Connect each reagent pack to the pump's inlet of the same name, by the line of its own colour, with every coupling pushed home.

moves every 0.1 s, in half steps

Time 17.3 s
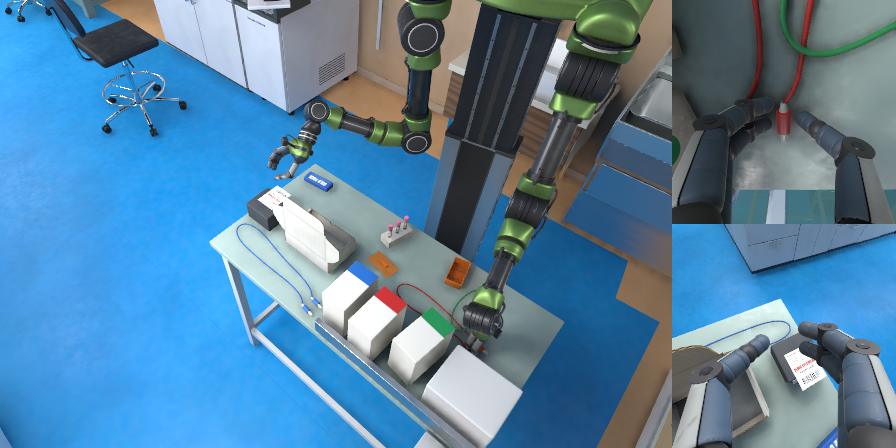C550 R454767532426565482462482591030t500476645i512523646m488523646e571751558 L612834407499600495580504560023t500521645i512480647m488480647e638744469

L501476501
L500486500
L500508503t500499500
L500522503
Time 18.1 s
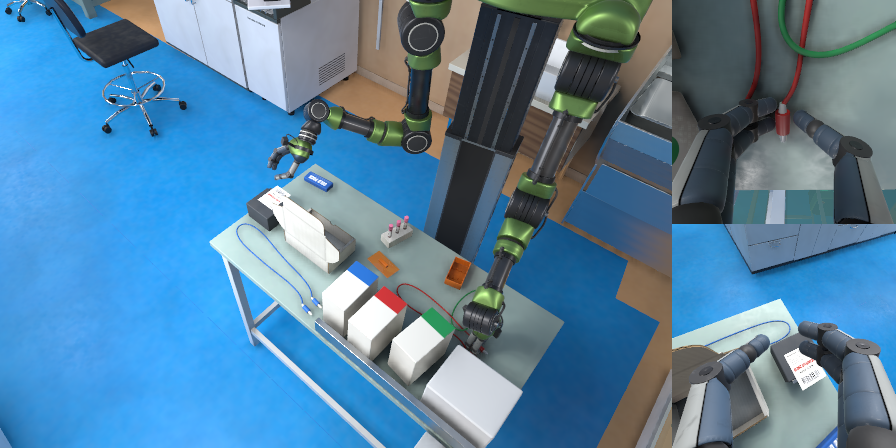C550 R454767532426565482462482591030t500476645i512523646m488523646e571751558 L613834408499600495580504560016t500518645i512485647m488485647e638744468

Li500506500m500506500
Lt500496501i500506500m500506500
Lt500501500i500506499m500501499
Lt500495498i500504498m500505498
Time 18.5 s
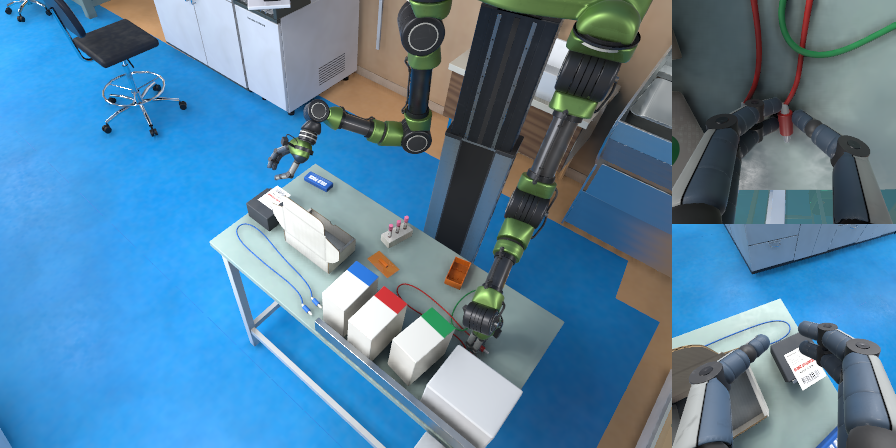C550 R454767532426565482462482591030t500476645i512523646m488523646e571751558 L612834407499600495580504560011t500517646i512490647m488489648e638744468

Lt500484493i500512494m500514494
Lt500474488i500519491m500521491
Lt500473487i500521490m500522489
Li500520490
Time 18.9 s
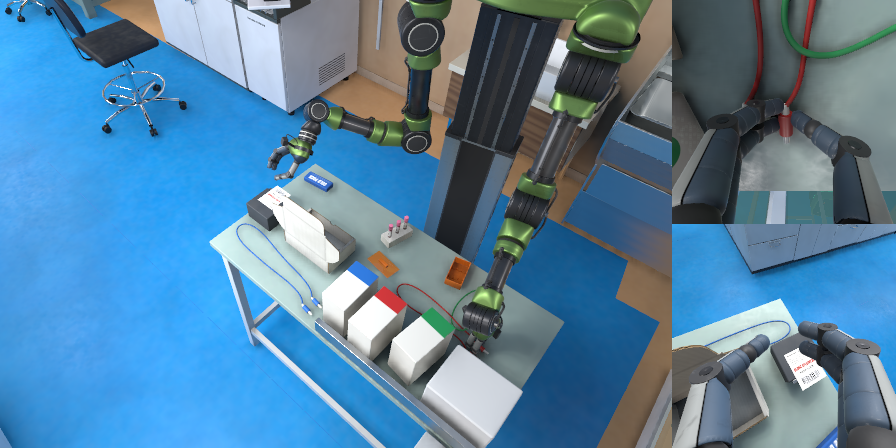C550 R454767532426565482462482591030t500476645i512523646m488523646e571751558 L612834407499600495580504560007t500515644i512492646m488490647e638744468

hold
L501498501497500500500
L503478500493500502500
L503460500486502506500
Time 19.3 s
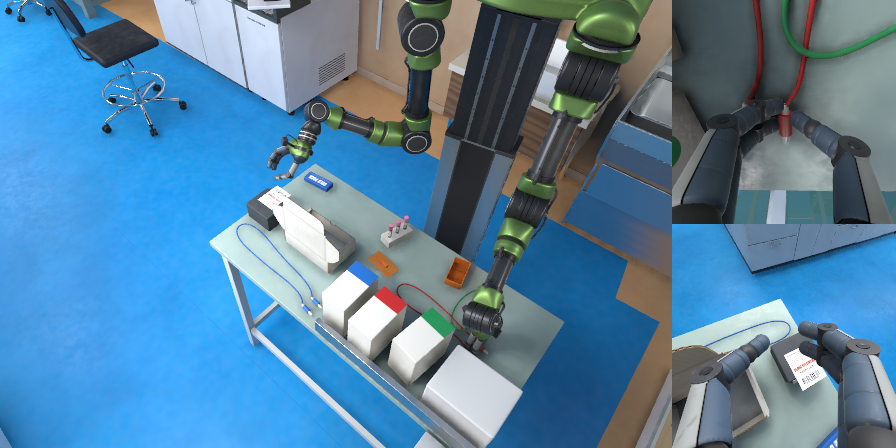C550 R454768532426565482462482591030t500476645i512523646m488523646e571751558 L612834407499600493580505560007t500515644i512491646m488490647e639744469

L504448498475508512500
L506454500468514516500
L506466500462520517500
L506480497461522515500
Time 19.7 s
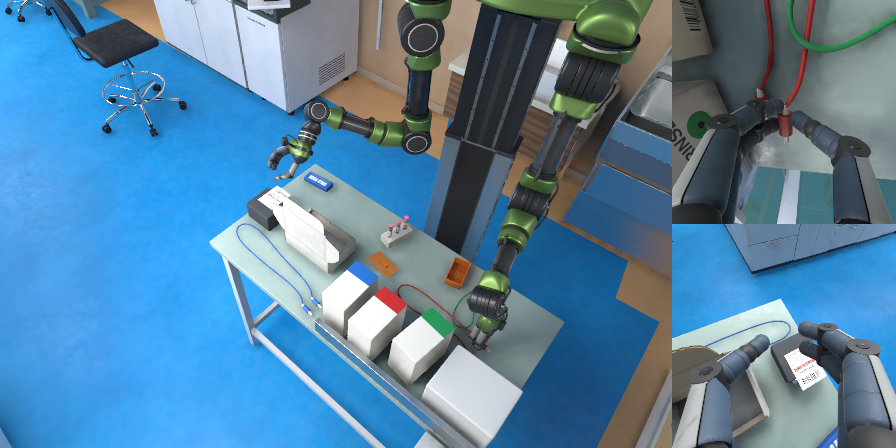C550 R454767532426565482462482591030t500476645i512523646m488523646e571751558 L612826406490597478582520553007t500515644i512491646m488490647e646749482

L504490496461522515500
L504498496458520515500
L504502496458520515500
L506506497457520514500
